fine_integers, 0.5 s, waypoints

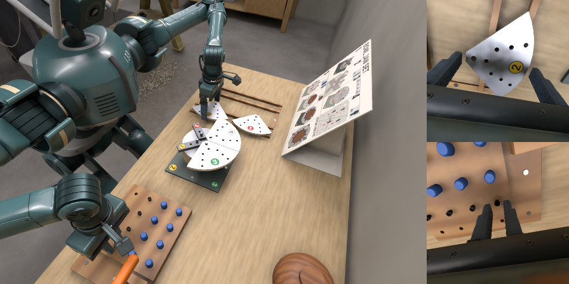R 334 -337 56, 0 0 -100, 0 -100 0, 19. L 325 220 31, 0 0 -100, 1 -100 0, 110. Base. Camera 592 -429 617, -24 62 -75, 91 40 5
33391,-33713,5635,31371,-49,-78,1920,32505,21968,3071,31405,86,52,11000,0,0,0

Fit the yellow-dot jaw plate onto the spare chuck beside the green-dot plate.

33389,-33737,5606,31371,-50,-78,1920,32516,21973,2748,31412,89,62,7000,-5,3,0
